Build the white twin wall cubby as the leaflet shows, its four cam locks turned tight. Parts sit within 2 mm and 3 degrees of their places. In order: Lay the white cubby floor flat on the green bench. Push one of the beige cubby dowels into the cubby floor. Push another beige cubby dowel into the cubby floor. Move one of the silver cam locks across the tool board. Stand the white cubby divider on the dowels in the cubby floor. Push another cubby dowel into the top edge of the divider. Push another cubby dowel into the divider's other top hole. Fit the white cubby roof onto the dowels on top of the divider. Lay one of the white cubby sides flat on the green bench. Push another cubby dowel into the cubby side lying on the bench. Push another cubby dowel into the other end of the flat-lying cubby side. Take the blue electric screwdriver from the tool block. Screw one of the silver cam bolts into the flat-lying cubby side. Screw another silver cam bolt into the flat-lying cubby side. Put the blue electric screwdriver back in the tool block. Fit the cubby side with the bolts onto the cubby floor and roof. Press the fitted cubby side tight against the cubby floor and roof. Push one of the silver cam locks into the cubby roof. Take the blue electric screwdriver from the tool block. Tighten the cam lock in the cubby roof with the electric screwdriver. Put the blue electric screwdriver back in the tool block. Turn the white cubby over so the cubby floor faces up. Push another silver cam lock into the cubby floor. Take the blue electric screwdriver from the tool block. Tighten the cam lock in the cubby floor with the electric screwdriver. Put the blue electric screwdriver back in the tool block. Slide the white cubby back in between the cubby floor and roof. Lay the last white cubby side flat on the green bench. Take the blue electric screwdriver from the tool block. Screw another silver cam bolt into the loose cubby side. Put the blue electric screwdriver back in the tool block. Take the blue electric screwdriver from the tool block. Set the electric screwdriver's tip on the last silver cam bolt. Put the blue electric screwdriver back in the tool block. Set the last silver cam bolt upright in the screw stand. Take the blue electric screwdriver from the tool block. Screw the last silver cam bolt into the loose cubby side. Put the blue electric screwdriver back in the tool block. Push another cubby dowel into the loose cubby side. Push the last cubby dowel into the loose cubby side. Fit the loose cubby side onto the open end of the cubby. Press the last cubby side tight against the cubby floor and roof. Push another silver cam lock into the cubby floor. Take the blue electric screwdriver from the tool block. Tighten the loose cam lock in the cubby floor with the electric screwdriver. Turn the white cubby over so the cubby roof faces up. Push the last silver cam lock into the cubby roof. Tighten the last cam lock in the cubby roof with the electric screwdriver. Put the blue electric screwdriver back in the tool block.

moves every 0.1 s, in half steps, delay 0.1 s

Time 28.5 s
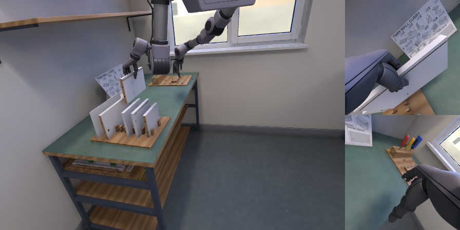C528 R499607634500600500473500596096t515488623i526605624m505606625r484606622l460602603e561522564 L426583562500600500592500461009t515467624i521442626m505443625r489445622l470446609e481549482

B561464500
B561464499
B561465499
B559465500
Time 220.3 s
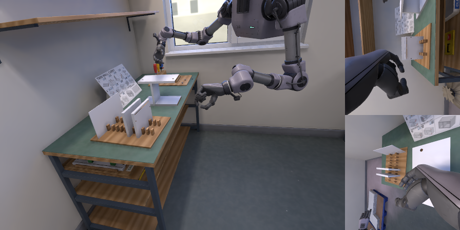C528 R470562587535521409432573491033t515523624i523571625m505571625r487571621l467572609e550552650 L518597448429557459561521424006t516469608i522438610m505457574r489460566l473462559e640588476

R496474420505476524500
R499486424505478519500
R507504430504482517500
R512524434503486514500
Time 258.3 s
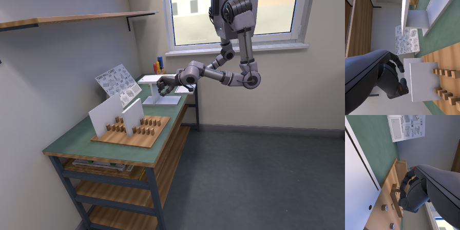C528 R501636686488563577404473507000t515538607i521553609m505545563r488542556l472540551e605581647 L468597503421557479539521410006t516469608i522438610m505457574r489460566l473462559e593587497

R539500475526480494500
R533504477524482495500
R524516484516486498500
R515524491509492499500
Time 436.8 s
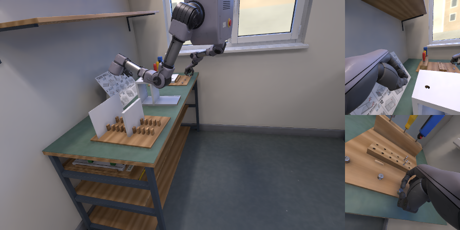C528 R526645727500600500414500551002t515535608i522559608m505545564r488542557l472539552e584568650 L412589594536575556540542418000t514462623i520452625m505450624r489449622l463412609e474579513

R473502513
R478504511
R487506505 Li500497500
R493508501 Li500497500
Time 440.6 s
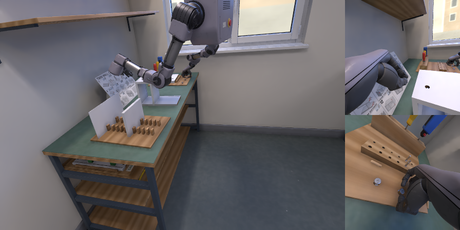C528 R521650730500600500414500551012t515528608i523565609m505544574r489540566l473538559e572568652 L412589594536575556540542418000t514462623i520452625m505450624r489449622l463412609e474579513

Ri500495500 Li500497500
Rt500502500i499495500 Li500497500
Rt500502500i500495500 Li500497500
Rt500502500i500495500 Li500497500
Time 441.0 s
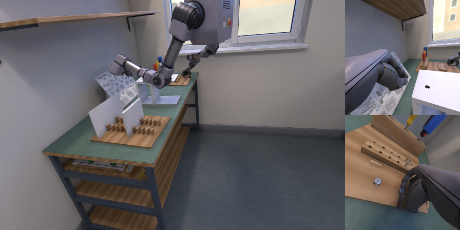C528 R521650730500600500414500551004t515532608i522559610m505544574r489540566l473538559e572568652 L412589594536575556540542418000t514462623i520452625m505450624r489449622l463412609e474579513

Rt500500499i500499499 Li500497500
Rt501502498i500498498m500500498r500500498l500500499 Li500498500
Rt501503498i500498498m500500497r500500497l500500497
Rt501505498i500496498m500500497
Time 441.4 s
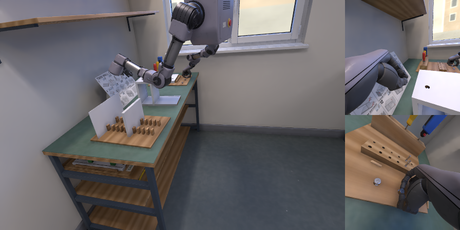C528 R521650730500600500414500551003t515532608i522557609m505544573r489540565l473538559e572568652 L412589594536575556540542418000t514462623i520452625m505450624r489449622l463412609e474579513

Rt500504499m500500497r500500497 Li500497500
Rm500500497r500500497l500500498 Li500497500
Rm500500497l500500498 Li500497500
Rm500500497r500500497l500500498 Li500497500
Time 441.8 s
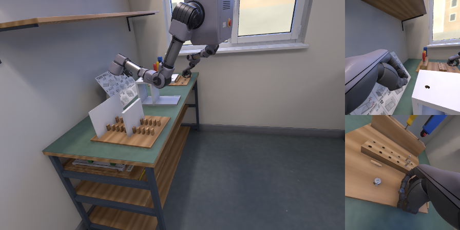C528 R521650730500600500414500551003t515533608i522557609m505544569r489540561l473538556e572568652 L412589594536575556540542418000t514462623i520452625m505450624r489449622l463412609e474579513

Rm500500497l500501498 Li500497500
Li500498500
Rm500501498r500501498 Li500498500
R500492500
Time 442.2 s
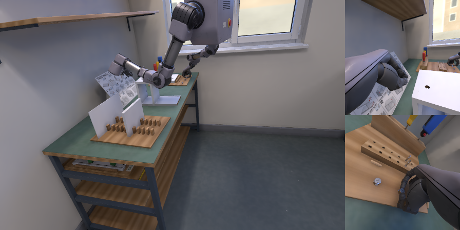C528 R521650730500600500414500551003t515533608i522557609m505544566r489540559l473538553e572568652 L412589594536575556540542418000t514462623i520452625m505450624r489449622l463412609e474579513

R500486500r500501499l500501499 Li500497500
R501482503 Li500497500
R499480502 Li500497500
R500472500 Li500497500
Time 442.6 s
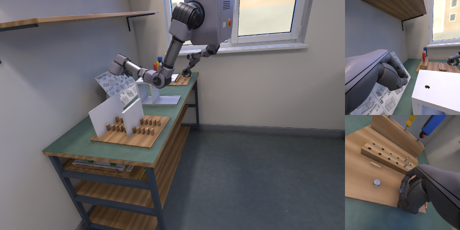C528 R521647730500600500414500551003t515533608i522557609m505545565r488541558l472539552e575568651 L412589594536575556540542418000t514462623i520452625m505450624r489449622l463412609e474579513

R501470498 Li500497500
R502478501 Li500497500
R499486502 Li500498500
hold
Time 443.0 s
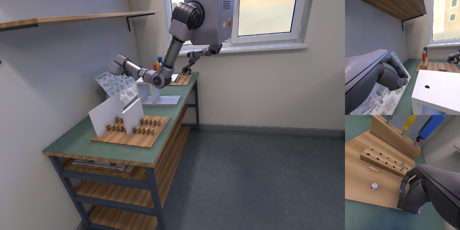C528 R521642730500600500414500551003t515533608i522557609m505545565r488542558l472539552e579568652 L412589594536575556540542418000t514462623i520452625m505450624r489449622l463412609e474579513

R500498500
Li500497500
Li500497500
Li500497500
Li500497500
Li500497500
Li500498500
Li500498500
hold
R494496498500502500500 Li500497500
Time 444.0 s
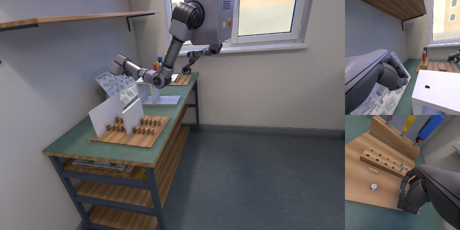C528 R521641730500600500414500551003t515533608i522557609m505545565r488542558l472539552e579568652 L412589594536575556540542418000t514462623i520452625m505450624r489449622l463412609e474579513

R470476488500514500500 Li500497500
R443456476500528500500 Li500497500
R427446468502534501500 Li500497500
R424444469502534501500 Li500497500
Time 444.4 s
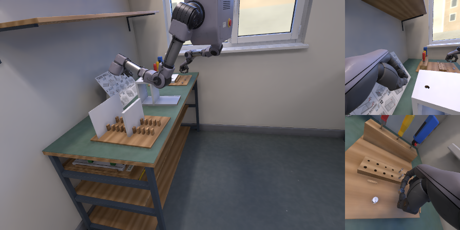C528 R511633726500600500423500564003t515533608i522557609m505545565r488542558l472539552e578572647 L412589594536575556540542418000t514462623i520452625m505450624r489449622l463412609e474579513

R426442469499534502500 Li500497500
R427442472499536502500 Li500498500
R428444470500536500500
R426444469500534500500
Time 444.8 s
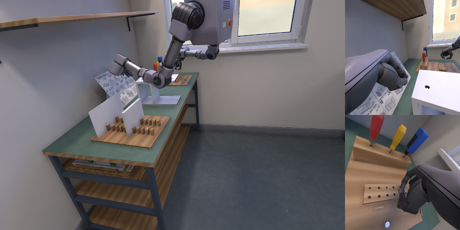C528 R495621719499600500442499582003t515533608i522557609m505545565r488542558l472539552e566576640 L412589595536575556540542418000t514462623i520452625m505450624r489449622l463412609e474579513

R426444469500534500500 Li500497500
R427444472500534500500 Li500497500
R428446470500534500500 Li500497500
R426444469501536498500 Li500497500
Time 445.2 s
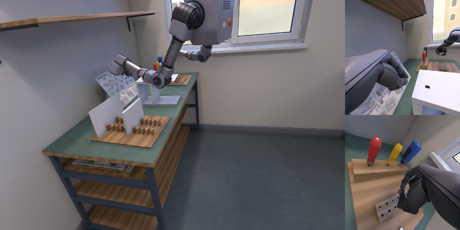C528 R480609713499600501465499594003t515533608i522557609m505545565r488542558l472539552e547577634 L412589595536575556540542418000t514462623i520452625m505450624r489449622l463412609e474579513

R426444469501534498500 Li500497500
R428444470502534501500 Li500498500
R428446470502534501500 Li500498500
R433450473500530500500
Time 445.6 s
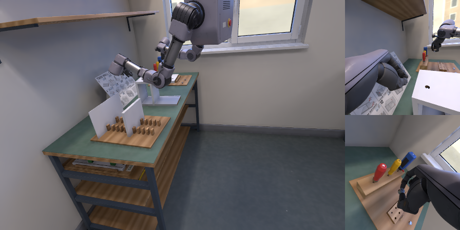C528 R464597706499600502491498600003t515533608i522557609m505545565r488542558l472539552e526570628 L412589594536575556540542418000t514462623i520452625m505450624r489449622l463412609e474579513

R457468482500518500500 Li500497500
R487488495 Li500497500
Li500497500
R502502501500500500500 Li500497500
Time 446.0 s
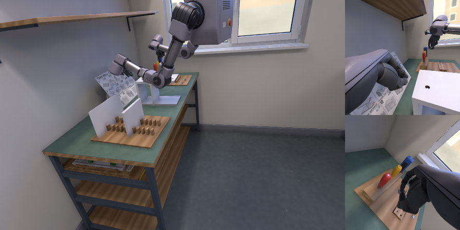C528 R459593704499600502499498600003t515533608i522557609m505545565r488542558l472539552e520566627 L412589594536575556540542418000t514462623i520452625m505450624r489449622l463412609e474579513

Li500497500
Li500497500
R500500500t502504499i500496499r500501500 Li500498500 B500501500
B499505500
B497513500
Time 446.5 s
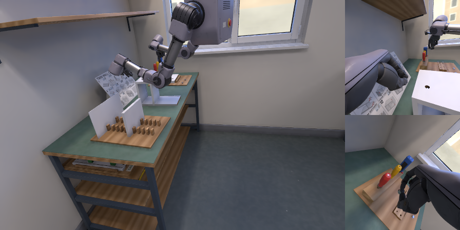C528 R459593704499600502499498600003t515533608i522557609m505545565r488542558l472539552e519566626 L412589594536575556540542418000t514462623i520452625m505450624r489449622l463412609e474579512

Li500497500 B494522500
Li500497500 B491532500
Li500497500 B489540500
Li500497500 B487547500
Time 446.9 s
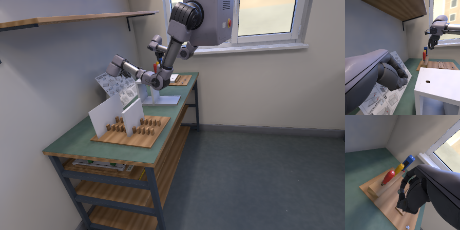C528 R456593693499600502499498600003t516533608i522557610m505545565r488542558l472539552e516566613 L409589584536575556540542418000t514462623i520452625m505450624r489449622l463412609e470579500

Li500497500 B486553500
Li500498500 B485559499
Li500498500 B483563499
B482565500
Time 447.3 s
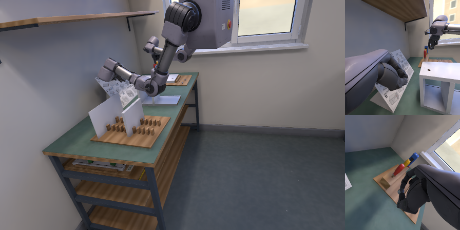C528 R449593669499600502499498600003t516533608i522556610m505545565r488542558l472539552e509566589 L402589560536575556540542418000t514462623i520452625m505450624r489449622l463412609e463579475

Li500497500 B482568500
Li500497500 B482567500
Li500497500 B482566500
Li500497500 B483565500
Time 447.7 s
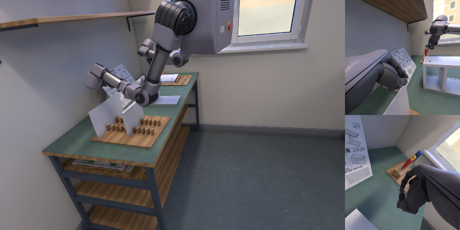C528 R441593641499600502499498600003t516533608i522556610m505545565r488542558l472539552e501566560 L394589532536575556540542418000t514462623i520452625m505450624r489449622l463412609e455579446

Li500497500 B484562500
Li500498500 B485557500
Li500498500 B487549500
B489541500
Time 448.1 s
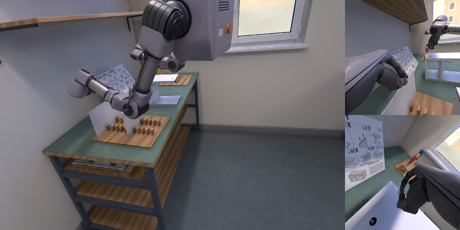C528 R434593614499600502499498600003t516533608i522556610m505545565r488542558l472539552e494566535 L387589505536575556540542418000t514462623i520452625m505450624r489449622l463412609e448579422

Li500497500 B491533500
Li500497500 B493525500
Li500497500 B495517500
Li500497500 B498508500
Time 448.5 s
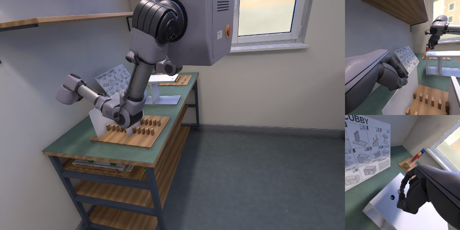C528 R430593601499600502499498600003t516533608i522556610m505545565r488542558l472539552e491566524 L383589492536575556540542418000t514462623i520452625m505450624r489449622l463412609e445579410

Li500497500
Li500497500
Li500498500
Li500498500
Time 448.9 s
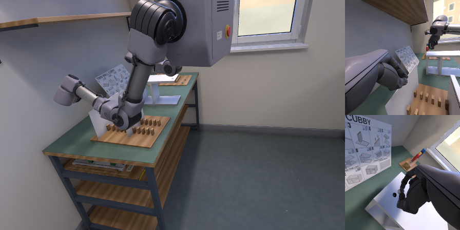C528 R430593601499600502499498600003t516533608i522556610m505545565r488542558l472539552e491566524 L383589492536575556540542418000t514462623i520452625m505450624r489449622l463412609e445579410

hold
Li500497500
Li500497500
Li500497500
Li500497500
Li500497500
R501510503 Li500498500
